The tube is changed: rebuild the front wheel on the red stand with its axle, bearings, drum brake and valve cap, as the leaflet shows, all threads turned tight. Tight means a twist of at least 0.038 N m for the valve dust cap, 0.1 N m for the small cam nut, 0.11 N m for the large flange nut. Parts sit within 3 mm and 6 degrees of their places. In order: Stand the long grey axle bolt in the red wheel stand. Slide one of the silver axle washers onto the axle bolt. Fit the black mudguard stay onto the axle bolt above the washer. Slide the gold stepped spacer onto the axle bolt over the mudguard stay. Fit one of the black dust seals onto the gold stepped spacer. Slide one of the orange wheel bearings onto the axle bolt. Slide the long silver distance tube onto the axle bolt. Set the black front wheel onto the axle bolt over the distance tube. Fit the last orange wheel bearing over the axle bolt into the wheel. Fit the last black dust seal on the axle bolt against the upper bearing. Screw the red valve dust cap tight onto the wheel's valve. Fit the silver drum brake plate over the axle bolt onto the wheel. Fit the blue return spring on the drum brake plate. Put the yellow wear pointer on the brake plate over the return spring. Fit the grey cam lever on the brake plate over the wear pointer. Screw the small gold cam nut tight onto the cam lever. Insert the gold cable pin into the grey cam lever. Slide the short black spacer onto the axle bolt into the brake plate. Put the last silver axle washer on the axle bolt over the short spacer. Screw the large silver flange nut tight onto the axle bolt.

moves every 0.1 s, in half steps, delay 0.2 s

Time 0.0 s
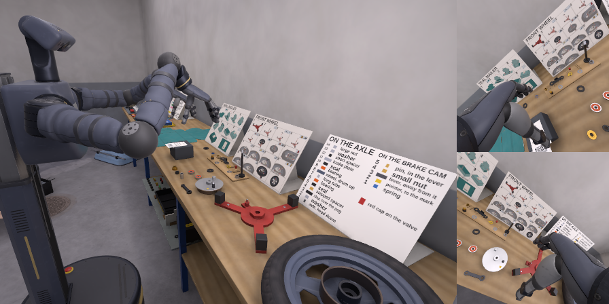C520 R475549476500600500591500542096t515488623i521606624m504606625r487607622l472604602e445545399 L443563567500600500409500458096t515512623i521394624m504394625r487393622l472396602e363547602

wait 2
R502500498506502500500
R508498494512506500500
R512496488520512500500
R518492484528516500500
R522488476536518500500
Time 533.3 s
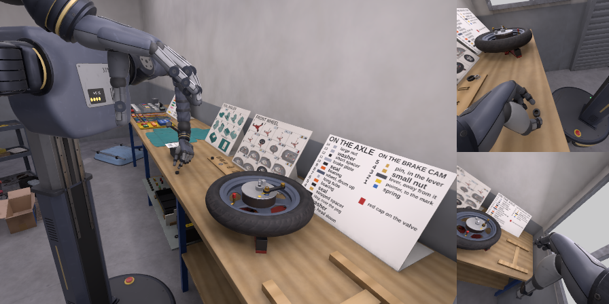C520 R474515346525597507593474527096t515489624i521603625m504605626r487605622l472603603e374502299 L438620535461587468437500577018t515476625i515430625m506456574r490460566l479461559e440502567

hold
L504510494
L508520488
L510524490
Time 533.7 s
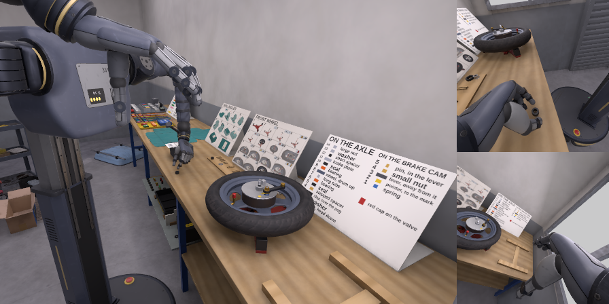C520 R474515346525597507593474527096t515489624i521603625m504605626r487605622l472603603e374502299 L438620535462587468436500577018t515476625i515430625m506456574r490460566l479461559e440503567

L506522496
L502520498
L500518498
L500510500
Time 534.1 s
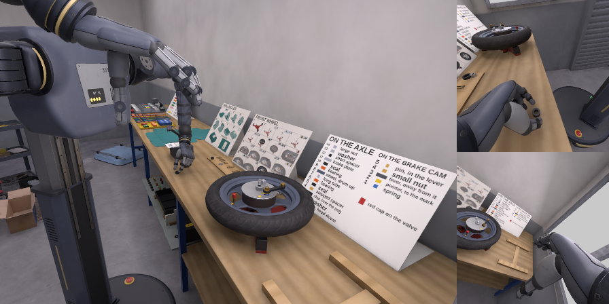C520 R474515346525597507593474527096t515489624i521603625m504605626r487605622l472603603e374502299 L440625533461587468436500577018t515476625i515430625m506456574r490460566l479461559e442507566

hold
Lt500501500
Lt500493500i500504500
Lt500494500
Lt500494500i500504500
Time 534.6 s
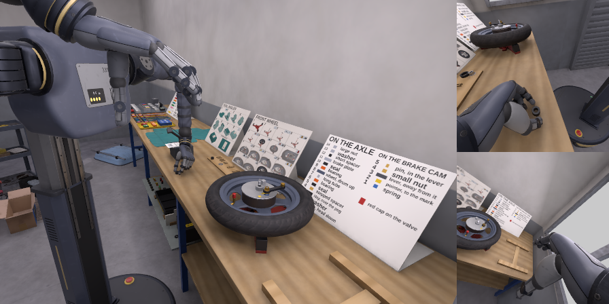C520 R474515346525597507593474527096t515489624i521603625m504605626r487605622l472603603e374502299 L440626533461587468436500577018t515476625i515430625m506456574r490460566l479461559e443509566

Lt499495499i500504500
Lt499495499i500504500
Lt499495500i500504500
Lt499501500i500501500
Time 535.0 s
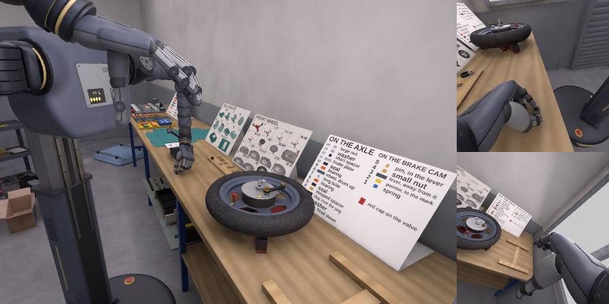C520 R474515346525597507593474527096t515489624i521603625m504605626r487605622l472603603e374502299 L440626533461587468436500577008t516469624i515436625m506456574r490460566l479461559e443509566

Lt500496499i501505499m500500499r500500499
Lt500491497i501510497m500500497r500500497l500500497
Lt501486495i502513495
Lt500489497i501510497m500500497r500500497l501500497
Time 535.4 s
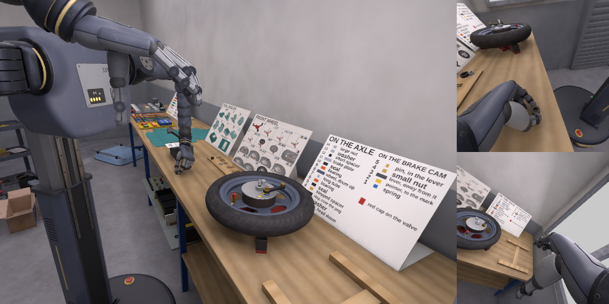C520 R474515346525597507593474527096t515489624i521603625m504605626r487605622l472603603e374502299 L440626533461587468436500577006t516468624i516438625m506456573r490460565l479461559e443509566

Lt500493498i501507498m500500497r500500497l501499498
Lt500494499i501505499m500500497l501499498
Lm500500497r500500497l500500498
Lm500500497r500499497l500500498
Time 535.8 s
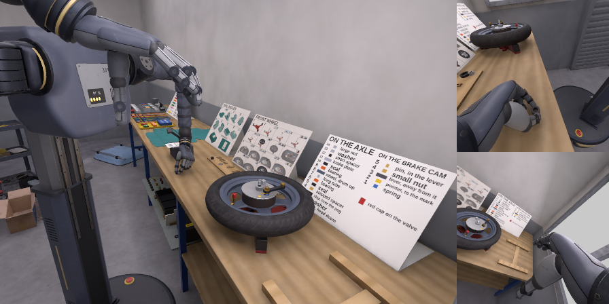C520 R474515346525597507593474527096t515489624i521603625m504605626r487605622l472603603e374502299 L440627533461587468436500577006t516467624i515437625m506456570r490460562l479460555e443509566

L500492500m500500497l500499498
L500476500
L510466490
L526466476
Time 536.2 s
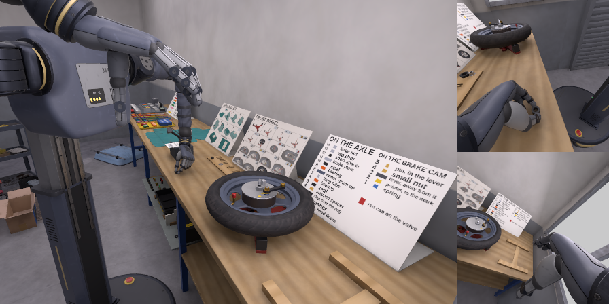C520 R474515346525597507593474527096t515489624i521603625m504605626r487605622l472603603e374502299 L440624533461587468436500577006t515467624i516437625m506456566r490459558l479459553e442506567

L546466454
L566462434
L580460422
L588458418
